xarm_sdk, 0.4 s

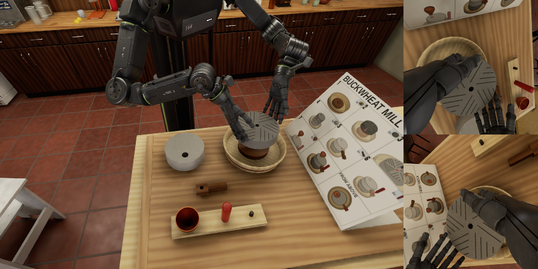R 521 -161 212, 48 83 -28, 35 -47 -81, 42, tips 58 73 73, 28 122 80, 5 133 81, -19 127 75, -41 104 69. L 544 -109 222, -7 -97 -25, -32 -21 92, 42, tips 58 -74 73, 29 -123 78, 4 -133 80, -20 -126 76, -41 -103 70. Base. Camera 752 -616 633, -49 48 -73, 71 70 -2
right.set_servo_cartesian([520.5, -160.5, 212.1, -109.2, -31.2, -19.5])
right.set_gripper_position(438)
right.move_thumb(58.2, 73.1, 73.0)
right.move_index(28.5, 121.8, 79.5)
right.move_middle(5.0, 132.5, 81.1)
right.move_ring(-19.4, 126.6, 75.0)
right.move_little(-41.4, 104.2, 68.5)
left.set_servo_cartesian([543.7, -109.2, 221.9, 105.0, -17.2, -8.7])
left.set_gripper_position(439)
left.move_thumb(57.9, -73.8, 73.0)
left.move_index(29.1, -122.7, 77.9)
left.move_middle(4.4, -133.3, 79.9)
left.move_ring(-19.9, -125.7, 76.3)
left.move_little(-41.4, -103.4, 69.6)
base.move(0.0, 0.0, 0.0)

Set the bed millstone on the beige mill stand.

right.set_servo_cartesian([523.8, -146.0, 205.3, -104.0, -31.3, -4.4])
right.set_gripper_position(278)
right.move_thumb(58.0, 73.3, 72.9)
right.move_index(28.6, 123.5, 76.6)
right.move_middle(2.8, 105.1, 104.4)
right.move_ring(-14.1, 99.4, 99.2)
right.move_little(-41.5, 104.5, 68.6)
left.set_servo_cartesian([532.5, -120.1, 215.3, 99.1, -16.8, 8.9])
left.set_gripper_position(283)
left.move_thumb(58.1, -74.0, 73.1)
left.move_index(29.1, -122.6, 78.1)
left.move_middle(0.3, -105.3, 104.0)
left.move_ring(-12.8, -99.8, 99.2)
left.move_little(-41.2, -103.6, 69.1)
base.move(0.0, 0.1, 0.0)
